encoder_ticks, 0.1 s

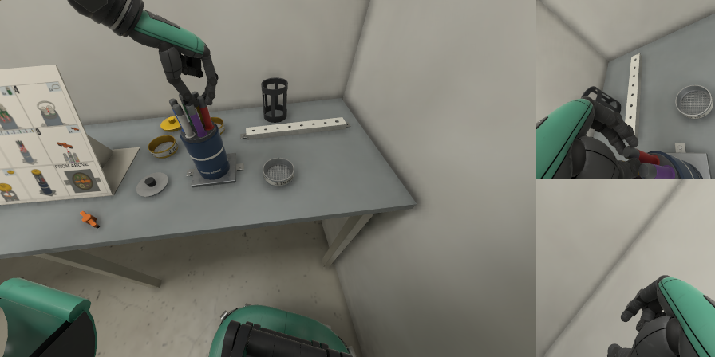R joints 146 4 -30 58 30 -111 25, 481 -95 686, 58 0 -82, 82 -1 58, 17, tips 15 24 124, 15 70 126, 6 43 74, -10 40 66, -22 39 60. L joints 117 74 -79 115 101 -74 -1, 496 235 213, 2 5 -100, -74 67 2, 10, tips 15 -33 124, 24 -59 125, 5 -58 126, -10 -43 56, -22 -42 51. Torso joints 156. Base. Head 13 38. Camera 187 19 388, 60 18 -78, 22 -97 -5
3709,2095,1702,2706,2386,790,2331,17,15,24,124,15,70,126,6,43,74,-10,40,66,-22,39,60,3378,2894,1152,3351,3197,1206,2042,10,15,-33,124,24,-59,125,5,-58,126,-10,-43,56,-22,-42,51,156,0,0,2048,2195,2478

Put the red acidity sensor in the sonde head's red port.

3709,2095,1702,2706,2386,790,2331,18,15,24,124,15,70,125,6,43,74,-10,40,66,-21,39,60,3379,2892,1154,3348,3200,1204,2039,15,15,-31,124,24,-60,125,5,-60,126,-10,-42,56,-21,-41,51,156,0,0,2048,2195,2478
